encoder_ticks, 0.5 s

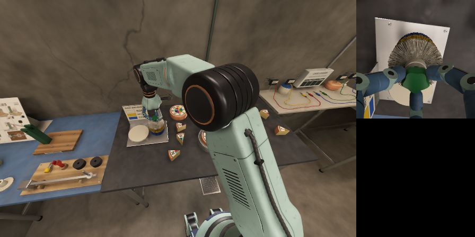R joints -27 31 73 -4 69 -128, 511 258 157, 0 0 -100, -92 40 0, 30, tips 0 -22 146, 20 11 146, -20 12 146. Torso joints 279. Base. Camera 51 198 628, 67 -10 -73, -15 -99 0
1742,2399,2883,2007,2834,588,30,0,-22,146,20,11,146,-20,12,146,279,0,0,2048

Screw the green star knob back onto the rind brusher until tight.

1742,2397,2884,2007,2832,1267,15,0,3,133,-11,-6,125,9,-7,125,279,0,0,2048
